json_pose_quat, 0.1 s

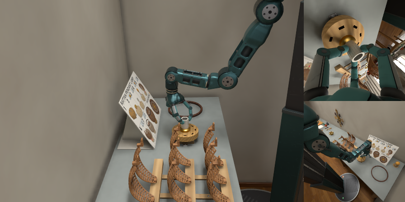R 363 225 109, -57 10 -82, -80 14 58, 35, tips 0 -26 151, 23 13 152, -22 13 151. Base. Camera -406 1245 855, 62 -65 -44, -74 -67 -7
{"arm": {"position": [0.363, 0.225, 0.109], "rotation": [0.195, 0.612, -0.730, -0.233], "gripper": 0.035, "thumb": [0.000, -0.026, 0.151], "index": [0.023, 0.013, 0.152], "middle": [-0.022, 0.013, 0.151]}, "base": [0.000, 0.000, 0.000]}

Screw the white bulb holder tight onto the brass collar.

{"arm": {"position": [0.362, 0.224, 0.111], "rotation": [0.178, 0.557, -0.772, -0.251], "gripper": 0.020, "thumb": [0.000, -0.003, 0.140], "index": [-0.008, -0.005, 0.132], "middle": [0.008, -0.004, 0.132]}}
